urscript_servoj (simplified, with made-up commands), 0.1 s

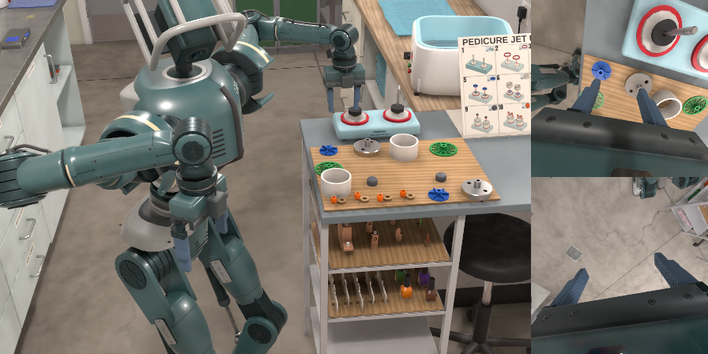R joints 14 111 10 120 -60 99 -148, 299 -376 291, 0 0 -100, 0 100 0, 110. L joints 88 121 -84 125 93 -93 -52, 208 506 141, 0 1 -100, 83 56 1, 62. Torso joints 430. Base. Camera 873 -1181 1040, -41 74 -53, 89 46 -4
right: servoj([0.2479, 1.9387, 0.1672, 2.1020, -1.0422, 1.7356, -2.5820])
right: rq_move(0)
left: servoj([1.5282, 2.1135, -1.4609, 2.1797, 1.6228, -1.6175, -0.9080])
left: rq_move(111)
set_torso([0.430])
set_base([0.000, 0.000, 0.0000])

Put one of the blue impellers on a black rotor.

right: servoj([0.2484, 1.9327, 0.1609, 2.1079, -1.0496, 1.7313, -2.5789])
left: servoj([1.5453, 2.1768, -1.6215, 2.3119, 1.5338, -1.5079, -0.7969])
set_torso([0.433])
set_base([0.000, 0.000, 0.0002])
